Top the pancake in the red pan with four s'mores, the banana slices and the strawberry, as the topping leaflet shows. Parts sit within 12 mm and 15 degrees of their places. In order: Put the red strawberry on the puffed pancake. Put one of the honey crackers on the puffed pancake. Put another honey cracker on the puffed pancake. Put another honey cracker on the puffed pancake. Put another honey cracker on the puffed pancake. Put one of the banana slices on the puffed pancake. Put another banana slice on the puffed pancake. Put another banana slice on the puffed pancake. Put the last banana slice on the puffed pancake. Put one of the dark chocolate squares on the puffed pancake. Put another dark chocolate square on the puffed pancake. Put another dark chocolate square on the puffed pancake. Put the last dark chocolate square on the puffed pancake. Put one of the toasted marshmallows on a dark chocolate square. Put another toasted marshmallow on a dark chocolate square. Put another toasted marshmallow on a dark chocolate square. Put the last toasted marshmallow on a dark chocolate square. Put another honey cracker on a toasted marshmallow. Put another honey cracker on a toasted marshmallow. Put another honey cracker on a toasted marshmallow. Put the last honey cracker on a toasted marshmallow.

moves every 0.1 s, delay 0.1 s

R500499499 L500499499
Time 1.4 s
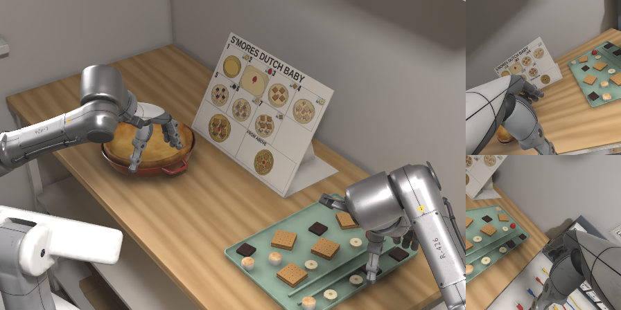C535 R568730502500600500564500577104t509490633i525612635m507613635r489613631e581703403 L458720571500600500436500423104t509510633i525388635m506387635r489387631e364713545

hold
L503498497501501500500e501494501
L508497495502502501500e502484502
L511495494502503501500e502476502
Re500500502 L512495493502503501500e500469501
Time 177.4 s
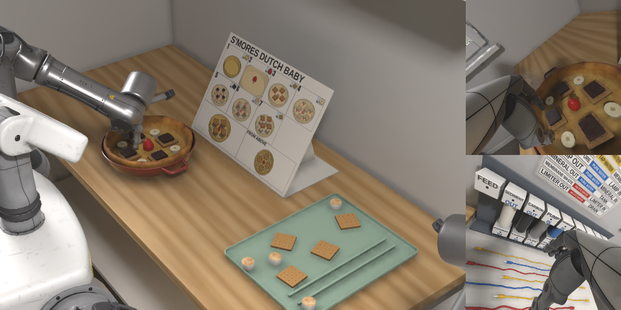C535 R611729463500600500597500524104t509490633i525612635m507613635r489613631e541700386 L432765657500600500557500418025t514478634i516421635m507453580r489457571e365680617

L532492455500516500500
L532497455499518500500
L531499455499519500500
L532500455499520500500t500499500i500501500
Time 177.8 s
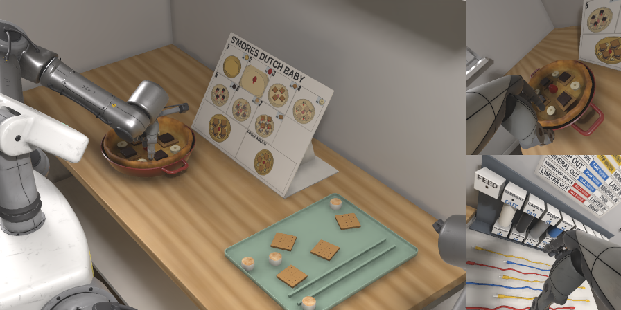C535 R611729463500600500597500524104t509490633i525612635m507613635r489613631e541700386 L446762639500600501535501406024t514477634i516421636m507453580r489457571e370680618

L531500455499519500500
L531500455499519500500e529507507
L532499455500519500500e532506507
L530499457500518500500e531510507
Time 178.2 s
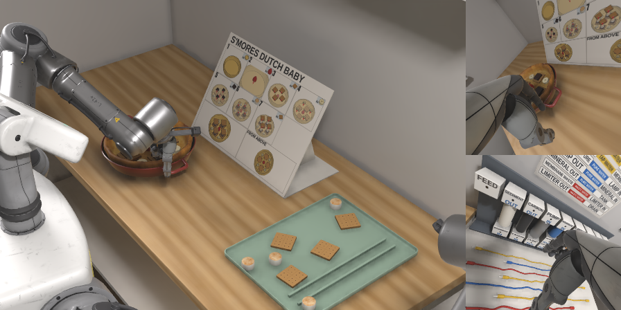C535 R611729463500600500597500524104t509490633i525612635m507613635r489613631e541700386 L460762620500600500507500400023t514477634i516422636m507453580r489457571e380683622

L523500467499514500500e522524506
L516500478499510499500e511544505
L510500484499507499500e504563504
L508500486500506499500e506566500
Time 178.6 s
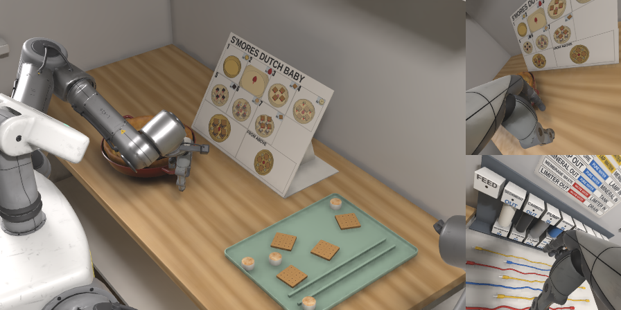C535 R611729463500600500597500524104t509490633i525612635m507613635r489613631e541700385 L470762607500600500488500401023t514477634i516422636m507453580r489457571e389694624

L508501486500506500500e509560497
L512500482500508500500e517556493
L520501471500512500500e529553490
L528501462500516500500e540538490
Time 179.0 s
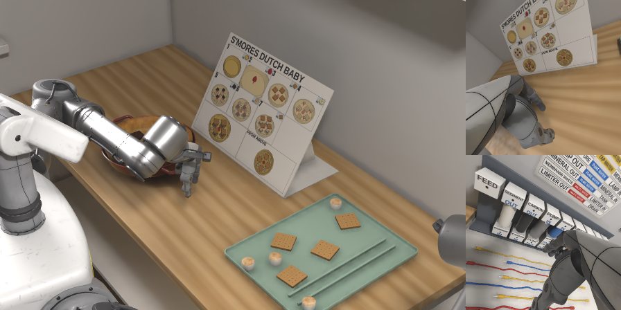C535 R611729463500600500597500524104t509490633i525612635m507613635r489613631e540700385 L475762600500600500477500403023t514476634i516422636m507453580r489457571e393719623

L532500457500519500500
L531500454500520500500
L530500454500519499500e543499492
L530501455500518499500e543481495
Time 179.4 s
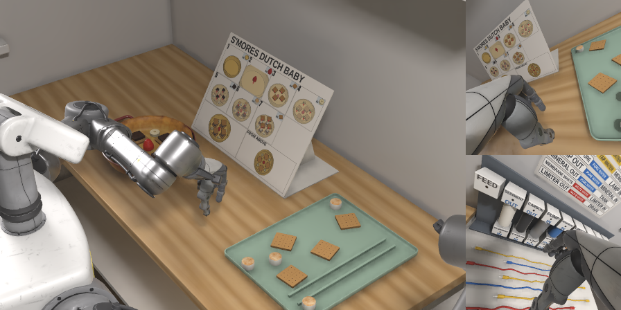C535 R611729463500600500597500524104t509490633i525612635m507613635r489613631e541700386 L488763581499600500451500413023t514476634i516422636m507453580r489457571e410731619

L531503456499517499500e544473494
L530508458499515500500e542484490
L526514463499510500500e538502484
L520518471e529514483
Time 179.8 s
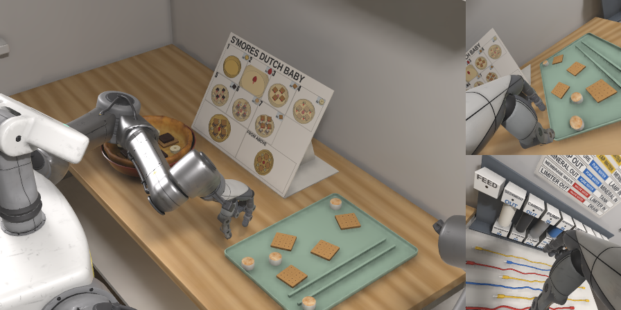C535 R611729463500600500597500524104t509490633i525612635m507613635r489613631e540700385 L502765563499600501432500426023t514476634i516422636m507453580r489457571e430723616

L511517483499501499500e516514488
L504514493
L500508498
hold
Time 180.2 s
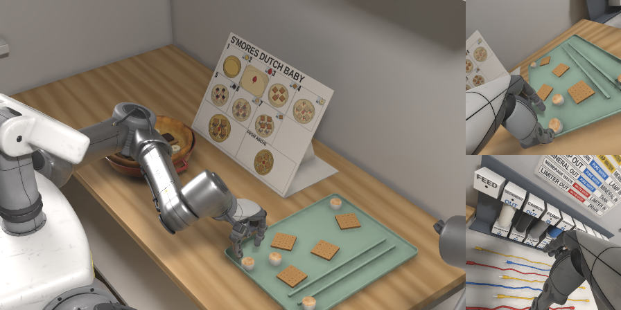C535 R611729463500600500597500524104t509490633i525612635m507613635r489613631e540700385 L507772556500600500431500428023t514476634i516422636m507453580r489457571e438728611

hold
hold
L498499501
L498501501
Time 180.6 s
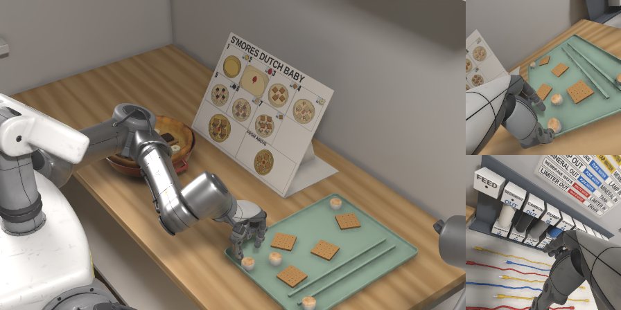C535 R611729463500600500597500524104t509490633i525612635m507613635r489613631e540700385 L507773556500600500431500428023t514476634i516422636m507453580r489457571e438729611

L499506501
L499512500
L499515500
L498515500
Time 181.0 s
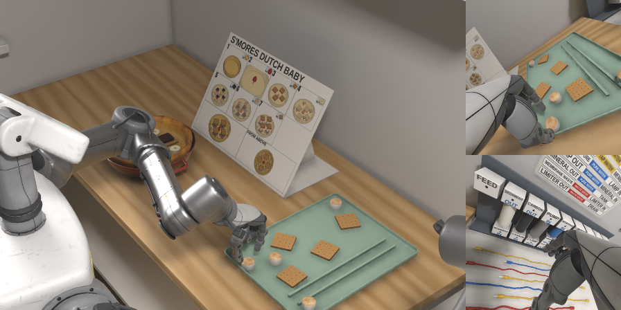C535 R611729463500600500597500524104t509490633i525612635m507613635r489613631e540700385 L507776556500600500431500428023t514476634i516422636m507453580r489457571e437731610

L498511501
L499506501
hold
L499500500
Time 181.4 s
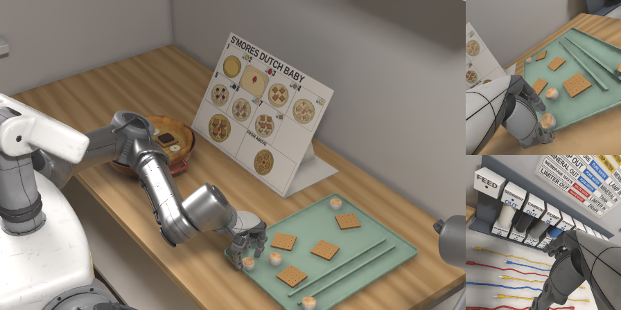C535 R611729463500600500597500524104t509490633i525612635m507613635r489613631e540700385 L507780557500600500431500428023t514476634i516422636m507453580r489457571e436734610

Li500501500
Lt501496500i500504500
Lt501493500i500508500
Lt502490500i500505500
Lt501496500i500506500
Lt500501500i500502500
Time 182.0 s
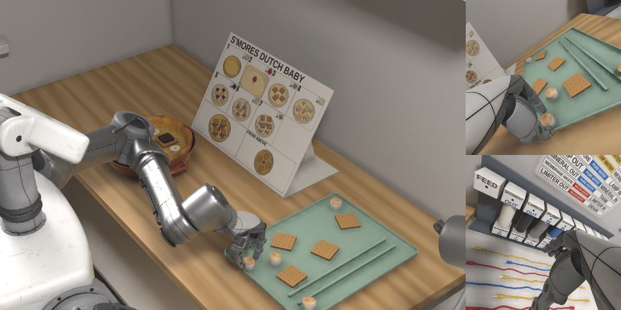C535 R611729463500600500597500524104t509490633i525612635m507613635r489613631e540700385 L507780556500600500431500428014t515470634i517428636m507453580r489457571e436734610

Lt500497499i501507498m500500498r500500498
Lt500494498i500507498m500500496r500500497
Lt500492498i500507498r500500497
Lt500492499m500500497r500500497
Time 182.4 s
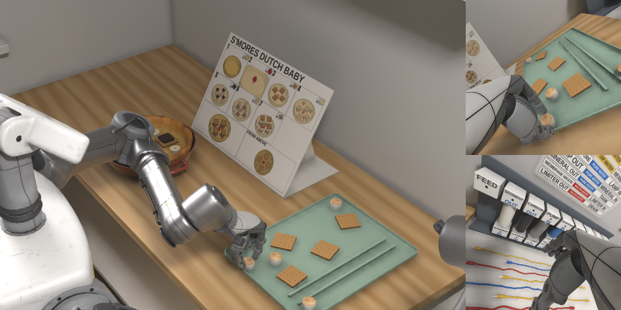C535 R611729463500600500597500524104t509490633i525612635m507613635r489613631e540700385 L507780557500600500431500428013t515470634i517430635m507453578r489457569e436734610

L498497500t500493499m500500497r500500497
L498495500t500493499m500500497r500500497
L499492500t500493498m500500497r500499497
L499489501t500493498m500500497
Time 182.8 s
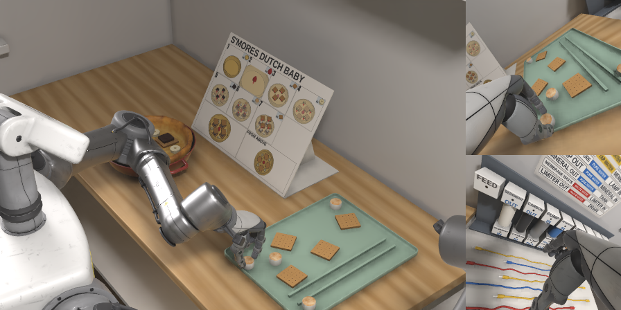C535 R611729463500600500597500524104t509490633i525612635m507613635r489613631e540700385 L507780556500600500431500428011t515469634i516431635m507452574r489457566e436733610

L499487501t500494498m500500497r500499498e503490502
L499487500t500494499i501507499r500499498
L499487500t500494499
L498490500t500494499m500499499r500499499
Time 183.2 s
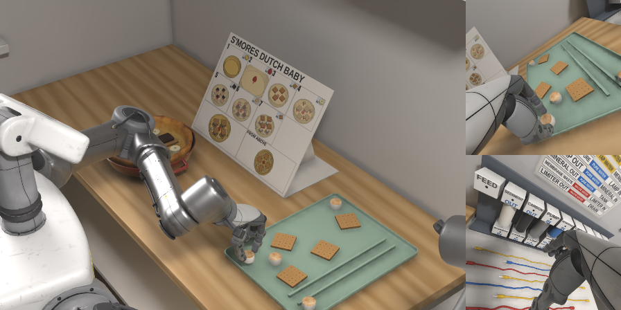C535 R611729463500600500597500524104t509490633i525612635m507613635r489613631e540700385 L507775557500600500431500428011t515469634i516431635m507452570r489455563e437730611

Lt500493498
Lt500493498i501506498
Lt500494498
Lt500494498
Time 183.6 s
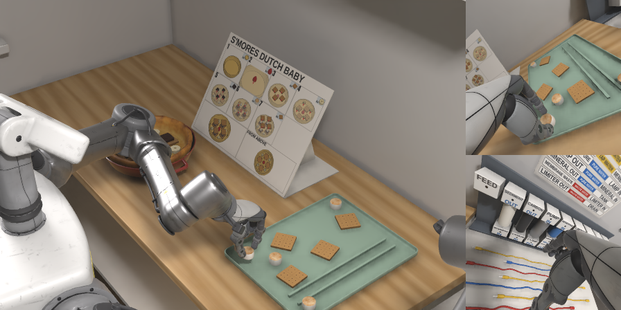C535 R611729463500600500597500524104t509490633i525612635m507613635r489613631e540700385 L507772557500600500431500428011t515469634i517431635m507452569r489454562e438729611

Lt500494499
Lt500493499
Lt500493499
Lt500493498
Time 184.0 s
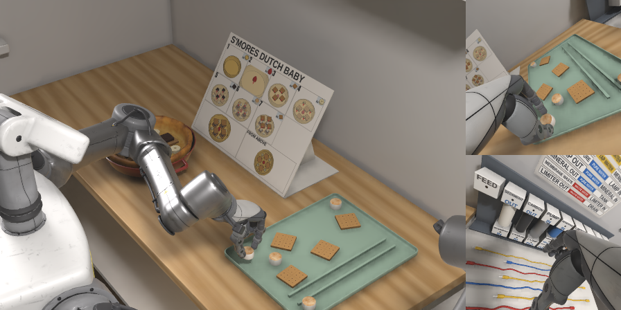C535 R611729463500600500597500524104t509490633i525612635m507613635r489613631e540700385 L507772557500600500431500428011t515469634i517432635m507452569r489454562e438729611

L499500501t500493498
Lt499493498
Lt499494499
L498496501t499494499
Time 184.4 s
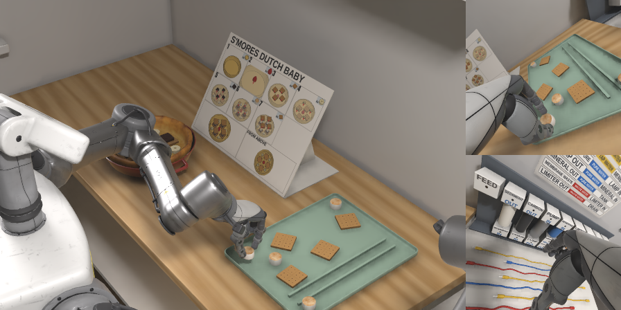C535 R611729463500600500597500524104t509490633i525612635m507613635r489613631e540700385 L507773557500600500431500428011t515469634i517431635m507452569r489454562e438729611

L498488502t499494499
L495481507t499493498
L489478523t499493498
L483480538t499493498e462476523
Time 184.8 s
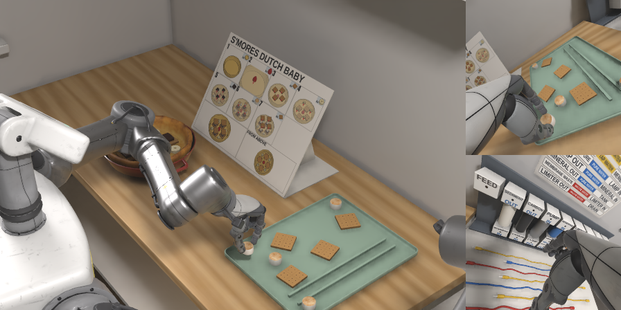C535 R611729463500600500597500524104t509490633i525612635m507613635r489613631e540700385 L506768558500600500431500428011t515469634i517431635m507452569r489454562e437727612

L478487547t499494498e450476524
L477493550500499500500t499494498e445480521
L477497551t499493498e444481516
L478499550500498500500t499493499e445481512
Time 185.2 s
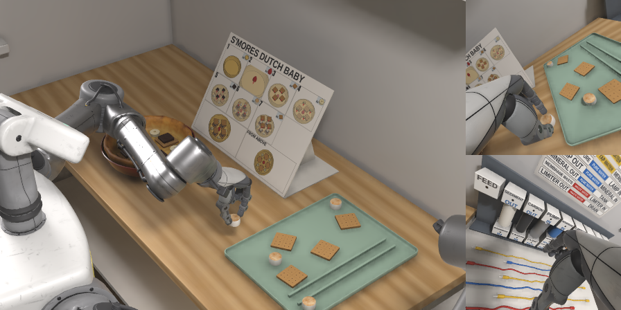C535 R611729463500600500597500524104t509490633i525612635m507613635r489613631e540700385 L498763576500600500431500427011t515469634i517431635m507452569r489454562e417717621

L478499550t499493499e446479508
L477499550t499493499e448478504
L477499550500499500500t499493498e453476501
L477499551500498499500t499493498
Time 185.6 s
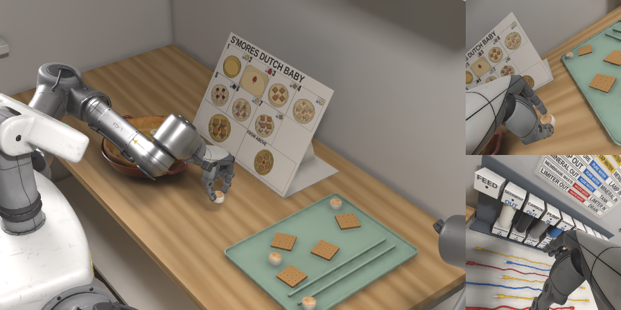C535 R611729463500600500597500524104t509490633i525612635m507613635r489613631e540700385 L489763598500600500432500426011t515469634i517431635m507452569r489454562e393708624

L478499550t499493498
L477499550500498500500t499494498
L477499550t499494498
L478499550t499494498
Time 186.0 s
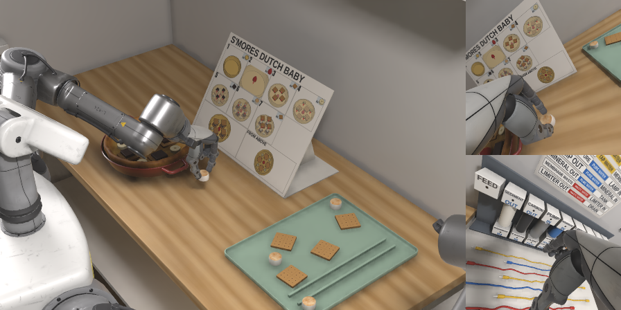C535 R611729463500600500597500524104t509490633i525612635m507613635r489613631e541700386 L479763619500600499434499425011t515469634i517431635m507452569r489454562e376697622

L478499550501499499500t499493499i501505499
L478499549501498499500t499493499
L477499549t499493499
L478499549t499494498
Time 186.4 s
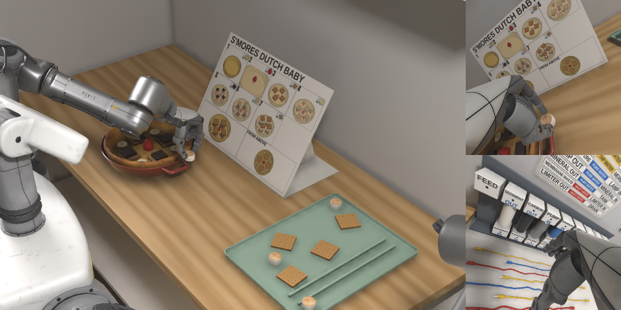C535 R611729463500600500597500524104t509490633i525612635m507613635r489613631e541700386 L470763641500600500435500424011t515468634i517431635m507452569r489454562e365690619

L478499550500498500500t498494498
L478500549t498494498e499494499
L478503547t498494499
L480505544t498494499
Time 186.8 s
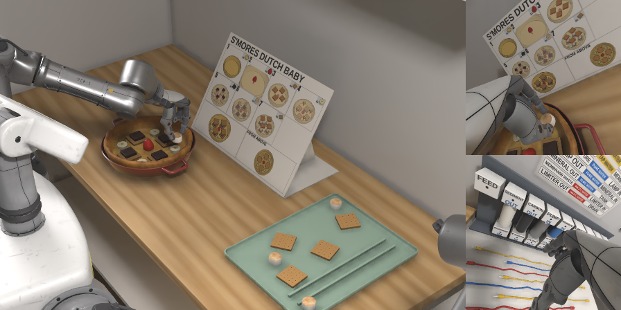C535 R611729463500600500597500524104t509490633i525612635m507613635r489613631e541700386 L460763662500600499437499423011t515468634i517431635m507452569r489454562e362686617

L482509538501499500500t499493498i501506498
L487511530t499493498i500507498
L492516517t499493498
L496518507t499493498
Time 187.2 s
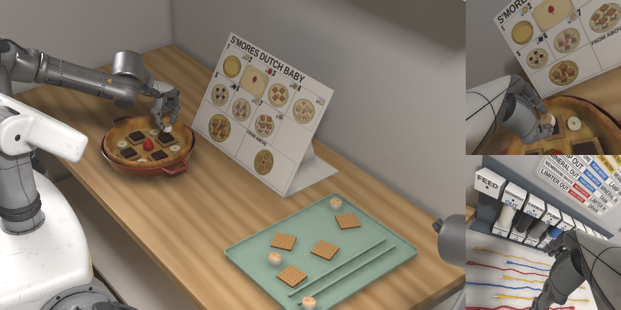C535 R611729464500600500597500524104t509490633i525612635m507613635r489613631e541700385 L453767679500600499437499422011t515468634i517431635m507452569r489454562e363687618

L498515501t499493498
L499509499t499495499i501504499
Lt500499500i500501500
Lt500501500i500499500
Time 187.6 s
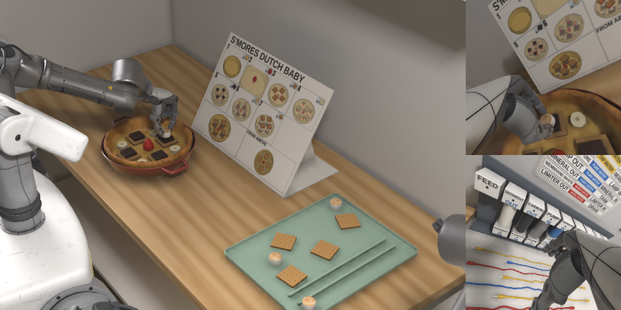C535 R611729464500600500597500524104t509490633i525612635m507613635r489613631e541700385 L452773681500600499437499422011t515468634i516431635m507452569r489454562e364691618

L499499498
Lt500501500i500499500
Lt500501500i500499500
Lt500504500i500496500
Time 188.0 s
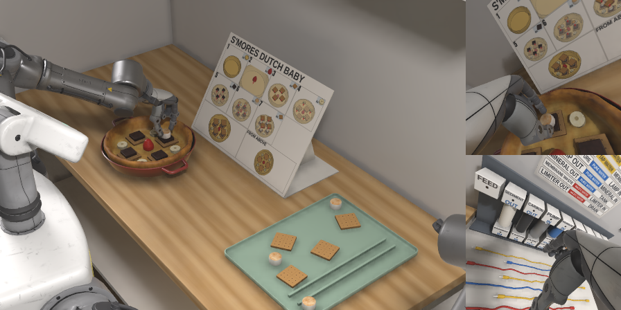C535 R611729463500600500597500524104t509490633i525612635m507613635r489613631e540700385 L452774681500600500437500422013t515470634i516429635m507452569r489454562e364691618

Lt499505500i500495500m500500502r500501504
Lm500503505r500501506
Lm500500506r500502507
Lm500500507r500501505
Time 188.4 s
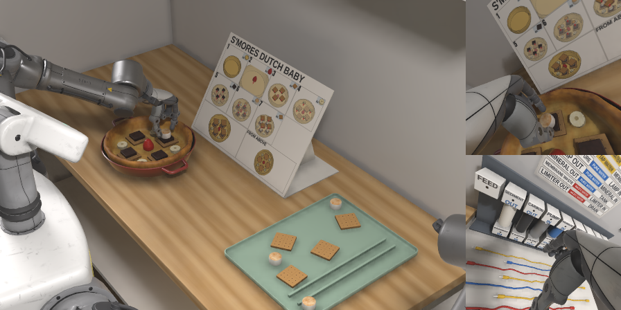C535 R611729463500600500597500524104t509490633i525612635m507613635r489613631e541700385 L452774681500600500437500422020t514475634i516424635m507453572r489455565e364691618

Lm500500505
Lr500500502
Lm500500502
hold
hold
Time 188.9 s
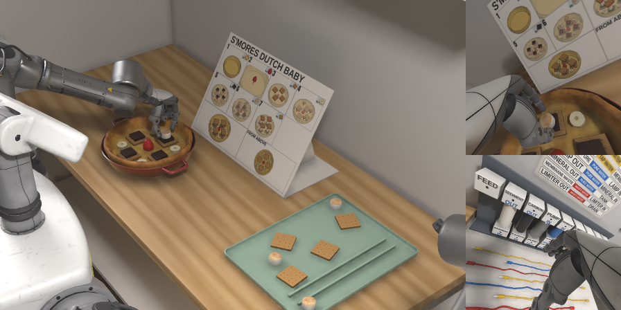C535 R611729463500600500597500524104t509490633i525612635m507613635r489613631e541700385 L452774681500600500437500422021t514475634i516424635m507453580r489456571e364691618

hold
L500498498
hold
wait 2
L500489498
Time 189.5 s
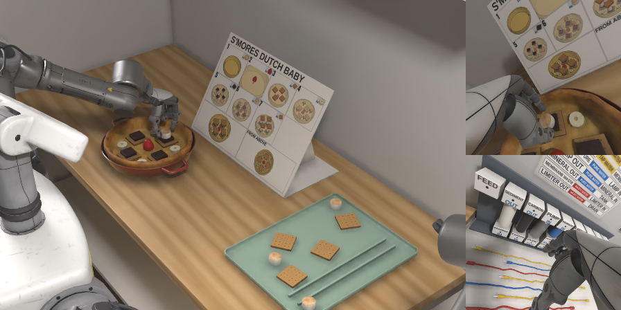C535 R611729463500600500597500524104t509490633i525612635m507613635r489613631e541700385 L452773681500600500437500422021t514475634i516424635m507453580r489456571e364691618

L502479494
L510475480500501500500
L519476465500503500500
L524483455500505500500
